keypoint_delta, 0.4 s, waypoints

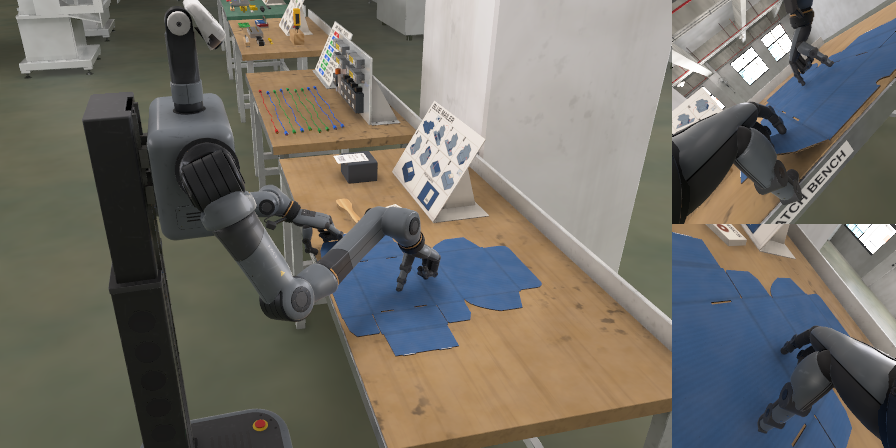R 200 883 1357, -10 99 -7, 77 12 63, 67, tips 17 -13 122, 28 97 126, 6 44 75, -13 40 67. L -32 886 1533, 35 94 -4, -93 35 9, 37, tips 17 -10 114, 27 -83 116, 6 -44 75, -13 -41 66. Base. Camera 907, 0 46 89, 100 1 0

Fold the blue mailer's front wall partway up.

R500507500500497498492500492t501500500i499493501m500500500r500500500 L500501499506499499497502500t500500500i501500500m500500500r500500501 B500500499
